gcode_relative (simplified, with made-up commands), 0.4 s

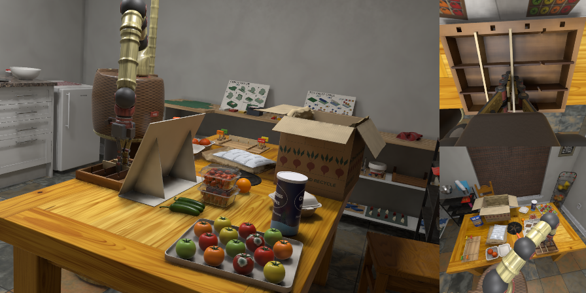R 474 -481 827, -1 1 -100, 15 -99 -1, 4. Base. Camera 1622 -1582 1302, -52 83 -22, 83 55 11

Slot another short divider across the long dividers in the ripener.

G91 G1 X-0.2 Y-0.1 Z-7.6 A0.1 B0.1 C0.0 S21.8
